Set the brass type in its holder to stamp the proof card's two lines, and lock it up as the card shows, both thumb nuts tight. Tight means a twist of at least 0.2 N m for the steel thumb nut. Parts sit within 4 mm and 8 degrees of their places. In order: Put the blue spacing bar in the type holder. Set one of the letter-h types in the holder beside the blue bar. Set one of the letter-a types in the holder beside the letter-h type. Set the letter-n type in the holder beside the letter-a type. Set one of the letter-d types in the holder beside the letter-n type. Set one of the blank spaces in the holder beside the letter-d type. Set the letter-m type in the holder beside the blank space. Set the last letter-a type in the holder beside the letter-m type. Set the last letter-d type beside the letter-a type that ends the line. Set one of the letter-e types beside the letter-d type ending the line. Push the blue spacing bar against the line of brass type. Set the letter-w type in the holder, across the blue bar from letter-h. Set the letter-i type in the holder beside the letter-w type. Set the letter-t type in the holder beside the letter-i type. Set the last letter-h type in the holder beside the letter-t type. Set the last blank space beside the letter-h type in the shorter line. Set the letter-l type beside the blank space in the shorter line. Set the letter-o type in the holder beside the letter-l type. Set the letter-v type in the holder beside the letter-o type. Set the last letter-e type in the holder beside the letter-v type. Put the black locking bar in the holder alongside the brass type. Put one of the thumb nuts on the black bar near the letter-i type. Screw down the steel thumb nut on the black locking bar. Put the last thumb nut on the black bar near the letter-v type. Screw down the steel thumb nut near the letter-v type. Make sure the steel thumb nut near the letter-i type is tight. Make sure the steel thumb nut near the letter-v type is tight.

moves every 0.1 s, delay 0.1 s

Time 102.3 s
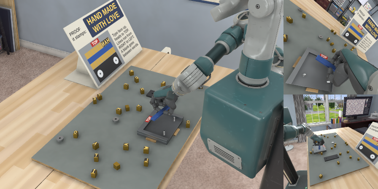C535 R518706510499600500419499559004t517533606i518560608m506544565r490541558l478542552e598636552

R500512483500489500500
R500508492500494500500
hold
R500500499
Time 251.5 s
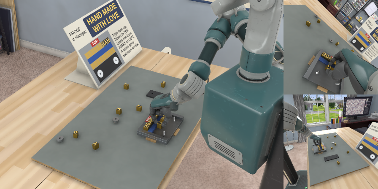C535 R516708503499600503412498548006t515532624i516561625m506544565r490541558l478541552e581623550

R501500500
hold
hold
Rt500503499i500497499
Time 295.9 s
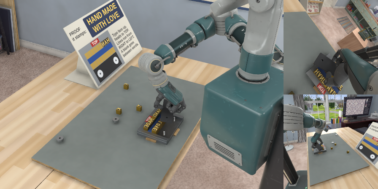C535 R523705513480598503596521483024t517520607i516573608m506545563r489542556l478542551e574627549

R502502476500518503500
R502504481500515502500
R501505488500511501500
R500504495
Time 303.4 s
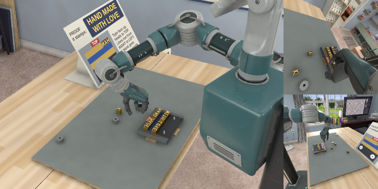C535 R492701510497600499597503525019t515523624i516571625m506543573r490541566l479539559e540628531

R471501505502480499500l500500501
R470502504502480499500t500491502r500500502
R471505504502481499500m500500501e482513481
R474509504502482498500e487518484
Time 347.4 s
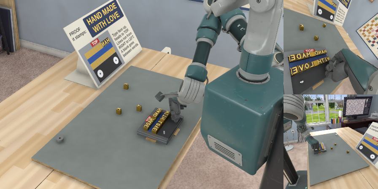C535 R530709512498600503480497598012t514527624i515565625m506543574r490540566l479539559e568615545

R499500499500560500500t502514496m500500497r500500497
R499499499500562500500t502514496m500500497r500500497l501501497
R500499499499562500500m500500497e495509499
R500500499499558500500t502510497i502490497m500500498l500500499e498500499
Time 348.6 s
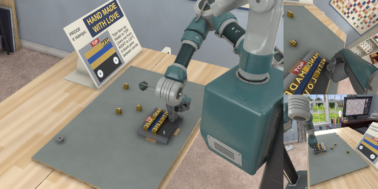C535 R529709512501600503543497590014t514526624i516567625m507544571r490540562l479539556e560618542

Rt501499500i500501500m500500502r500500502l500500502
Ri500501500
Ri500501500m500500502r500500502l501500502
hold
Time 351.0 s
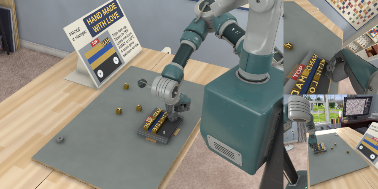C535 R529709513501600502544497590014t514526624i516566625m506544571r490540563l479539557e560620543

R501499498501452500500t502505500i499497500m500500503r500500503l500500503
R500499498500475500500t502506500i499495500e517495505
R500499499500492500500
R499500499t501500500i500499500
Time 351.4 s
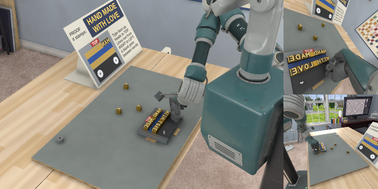C535 R530709512499600503480497598012t514527624i515566626m506543574r490540565l478539559e567614545

R500500499500513501500t501504499i501495499m500500499r500500499l501500499
R500500499500537501500t501509497i501491497m500500497r500500497l501500497
R499500499500555500500t502512497i502489497e480520497
R498500499500561499500i501491497m500500497r500500497l501500497
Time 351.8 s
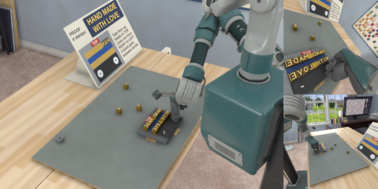C535 R530709513498600503500497600012t514527624i516564625m506544573r490540565l479539559e565617545

R499500499500562500500t503513497i501491497m500500497r500500497l501500497
R500500499500563500500t505513497m500500497e500513502
R500499499500550500500t503506499i501495499m500500499r500500499l500500499e500499500
R499499499500527500500t500499500i501500500m500500502r500500502l500500502
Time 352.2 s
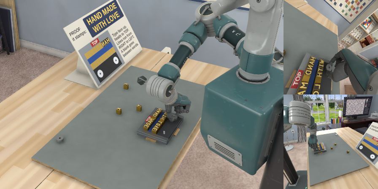C535 R530709512501600502576498565010t512528624i515563625m506544569r491540561l480539555e561625544

R499499499500496500500i501501500r500500502l500500502
R500499499500466500500t500498500i500501500e495489496
R500499499500446500500t500498500i500501500
R500499498501438500500t500498500i500501500
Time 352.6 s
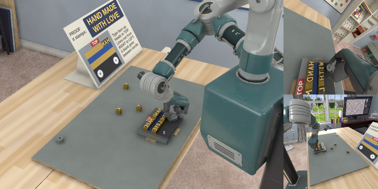C535 R530709513501600502577498563013t512526624i516565625m506544571r491540563l479539557e560622543

R501500498501438500500t501499500i500503500m500500501r500500501l500500501e510479501
R501500499501439500500t502500500i499503500m500500502r500500502l500500502e521483505
R501499498500452500500t503505500i499496500m500500503r499500503l500500503e530494511
R500499498500474500500i499496500
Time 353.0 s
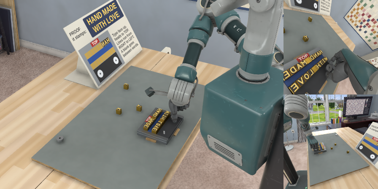C535 R530709513499600503501497600016t513525624i516568625m506544572r491540564l479539558e563615543

Ri500495500
Rt501500500i500499500
R499500499500513501500t501504499i501495499m500500499r500501499l500500499
R500500499500537501500t501508498i501491497m500500497r500500497l500500497
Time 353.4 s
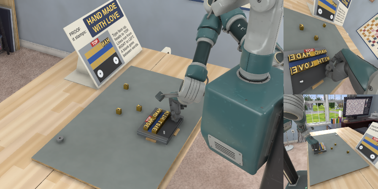C535 R530709512499600503478497598011t514528624i515565626m506544574r490540566l479539560e568615545

R500500499500555500500t501511497i501489496l501500497
R499500499500561499500i501490497m500500497r500500497
R500500499500562499500t502511497m500500497r500500497l501501497e489512497
R500499499500563500500m500500497e493502497
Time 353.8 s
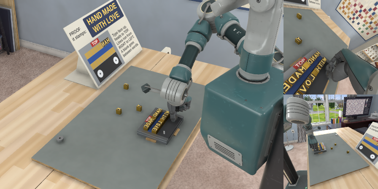C535 R530709513500600503541498591010t513529624i515563625m506544571r490540563l479539557e562623544

R500499499500550500500t502506499i501495499m500500499r500500499l500500499
R500499499500527500500t500500501i500500499m500500502r500500502l500500502
R500499499500495500500t500499500i500501500r500500502l500500502
R500499498500465500500t501498500i500501500l500500501
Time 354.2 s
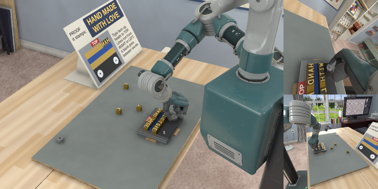C535 R530709513502600501589498546011t513528624i515564625m507544570r490540561l479540555e561624544

R500499498500446500500t501498499i500502500e497483496
R500499498501439500500
R500499498501438500500
R501500499501439500500
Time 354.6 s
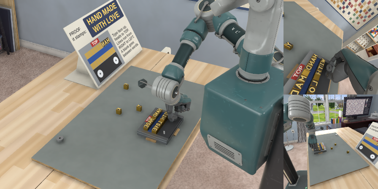C535 R530709513500600503544498590014t514525624i515566625m507544571r490540563l478540556e560619543

R501500498501452500500t502503501i500497501m500500503r500500503l501499503e525490508
R501499498500474500500t502508501
Rt501503501
R499500499500499501500t500501500i500497499l500500501e506505503
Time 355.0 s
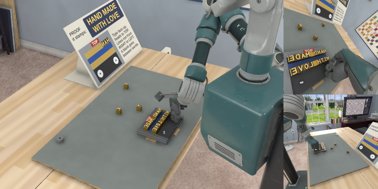C535 R530709512499600503481496598013t514526624i515565626m507544573r490540564l479539558e568614545

R499500499500511501500t501504498i501493498m500500499l500500499e500511503
R500500499500529500500t501509497i501489497m500500497r500500497l500500498
R499500498500544500500t502512497i502488497l501500497
R499500498500549500500i501490497m500500497r500500497
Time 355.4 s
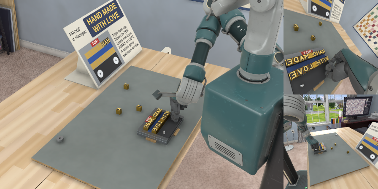C535 R530708513498600503496497600011t514527624i516563625m507544573r490540565l479539559e566618545

R499500498500550500500t503512497m500500497r500500497l501501497
R500500499500550499500i501489497m500500497r500500497e492509498
R500500499500540499500t502506499i501495499m500500499r500500499l500500499
R499499498500521500500t501500500i500501500m500500502r500500502l500499501
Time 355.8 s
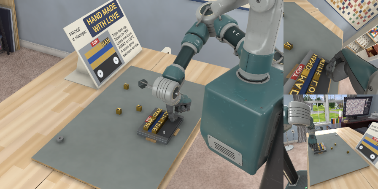C535 R530709513501600503560497580010t512528624i515562625m507544569r490540561l479540555e561625544

R500500498500497500500t501499500i500501500r500500502
R501500498500476500500t502498500i500501500l500500502
R501499498500462500500t501497500i500502500
R500499499500457500500t500497500i500503500e506484500
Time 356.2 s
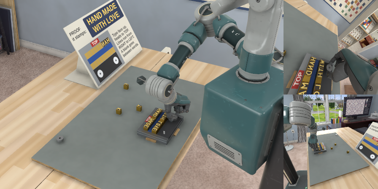C535 R530709513501600503568497573012t512527624i515564626m507544571r490540562l479539556e561625544

R500499499500465500500
R500499498501482500500t500499500
Rt501500500i500502500m500500501r500500502l500500501
Rm500500502l500500502
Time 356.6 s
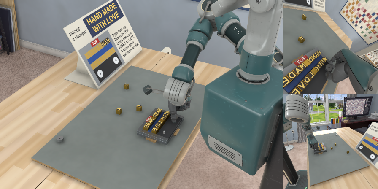C535 R530708512500600503522497597016t513524624i516567626m507544571r490540563l479539557e562620544

R500500499t502500501
R500500499500487500500m499500502r500500502
R500500500500465500500m499499501
R500500499500459500500t501505500i500494500r500501501
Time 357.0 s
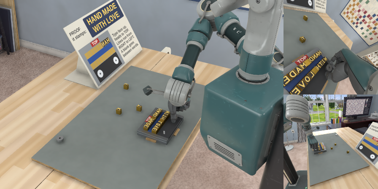C535 R529709513500600503516497599017t514524625i516569626m507544573r490540565l478539559e563619544

R501500498500475500500t500507500l500500501
Ri500494500
R499499498500499500500t500502499i500498499
R499499499500510501500t500506498i500494498m500500499r500500499l501500499
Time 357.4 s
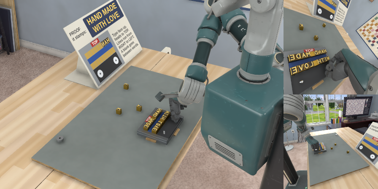C535 R530709513499600503479497598011t515528625i516564626m506543574r490540566l478539560e568616545

R500500499500529501500t501510497i501490497m500500497r500500497l501500497e485511496
R499500499500544500500t501512497i501489497
R499500498500549499500t503513497m500500497r500500497l501500497
R500500499500550500500i501490497m500500497r500500497l501500497
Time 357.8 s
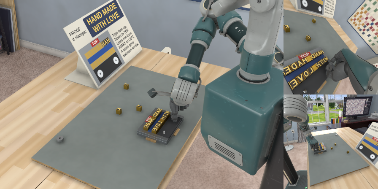C535 R530709513498600503504497600010t513528624i516563625m506543572r490540564l479539558e563619544

R500499499500550500500t507512497m500500497e494515499
R500499498500539500500t504506499i500495499m500500499r500500499l500500499
R500499498500521499500t501500500i499500500m500500502r500500502l500500502
R501500498500497500500t502499500i500501500r500500502l500500502
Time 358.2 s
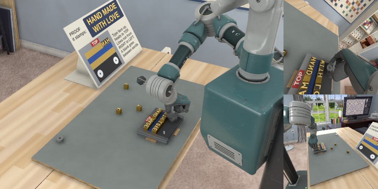C535 R529709513501600503570497571009t509529624i516563625m506544568r491540561l479539555e561625544

R501500497500475500500t503498500i500501499
R500499498500462500500t502498500i500501499
R500499499500457500500t501497500i500502500
R500499499500453500500i500503500
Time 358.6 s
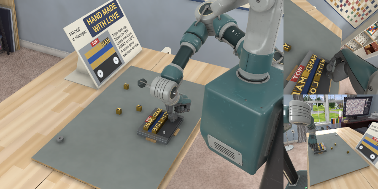C535 R530709512501600503551497586013t510527624i516565625m506544571r491540563l479539557e561624544

R500500499501446500500t501498500m500500501r500500501l500500501e519479504
R500500498501454500500t504506500i499496500m500500504r499500503l500500503
R501499498501475500500t504506500i499497500m500500503
R500499498500492500500i499496500
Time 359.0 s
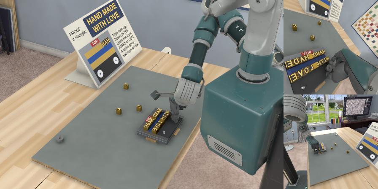C535 R529709513499600503485497599015t512525624i516567625m506543572r491540564l479539558e567616545

Rt501501500i500499500
R499500499500511501500t501505499i501495499m500500499r500500499l500500499
R500500499500530501500t502510498i502491498m500500497r500500497l500500497
R499500499500544500500t503512497i502489497l501500497e481517496
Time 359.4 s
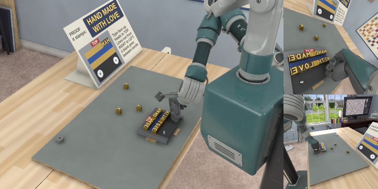C535 R530709513498600503483497598012t513527624i515565625m506543574r490540566l479539559e568616545

R499500499500549499500m500500497r500500497
R498499499500550500500t506513497i501490497m500500497r500500497l501501498
R500500499500550500500m500500497l501500498e493510498
R501499498500540500500t503506499i500495499m500500499r500500499l500500499e494497497
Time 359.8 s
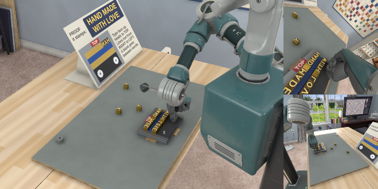C535 R529709513500600503545497589009t511529624i516563625m506543570r490540562l479539556e561623544

R501499498500521500500t501499500i499500500m500500502r500500502l500499501
R500499498500498500500t502498500i500501500r500500502
R501499498500476499500t503498500i500501499
R500499498500462500500t502498500i500502500e501487498
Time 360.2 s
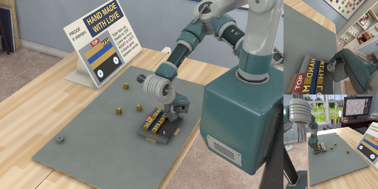C535 R529709513501600503572498570012t509527624i516565625m506543570r490540562l479539556e560623543

R500499498500457500500t501498500i500502500
R500500499500452500500i500502500
R501501499501446500500t502499500i500502500m500500502r500500502l500500502
R501500498501454500500t504505500i499497500m500500504r500500503l500500503e523489507
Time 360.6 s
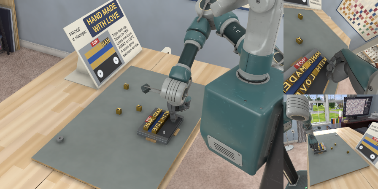C535 R529709513500600503521497598015t511525624i516566625m506544571r490540563l479539556e562617543

R501499497501475500500m500500503
R499499498500492500500
Rt501500500i500499500e507505504
R499500499500511501500t501504499i501495499m500500499
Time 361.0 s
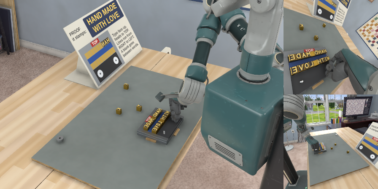C535 R530709512499600503478497598012t515528624i515565626m506543574r490540565l478539559e567614544

R500500500500530501500t501509498i501491498m500500497r500500497l501501498
R500500499500544500500t502511497i501490497
R499500499500549499500t503512497m500500497r500500497l501501497
R500500499500550500500t505513497i501490497m500500497r500500497l501500498
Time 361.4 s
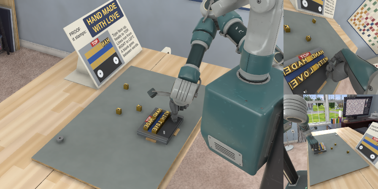C535 R529709513499600503512497599011t512527624i516563625m506543572r490540564l479539558e564620545

R501499498500550500500m500500497l500500498e492508498
R501499498500539500500t503506499i500495499m500500499r500500499l500500499
R499499498500521500500t502500500i499500500m500500502r500500502l500500501
R500500498499497500500t503498500i500501500r500500502
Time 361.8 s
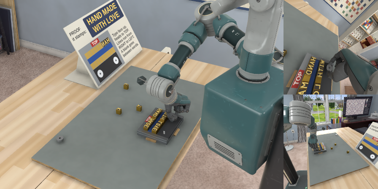C535 R529709513501600503570497571009t510529623i516563625m507544569r490540561l479540555e560625544

R501500498500475499500i500501499
R501499498500461500500t501498500i500502500
R501499498501456500500
R501499498500465500500
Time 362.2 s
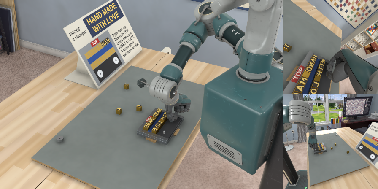C535 R529709513501600503551497586013t513526624i516565625m507544571r490540563l479540557e561623544

R500500498500482500500t501499500i499502500m500500501r500500501l500500501
Rt502499501m500500502r500500502l500500502
R499500499501500500500i499502500
Rm500500502r500500502
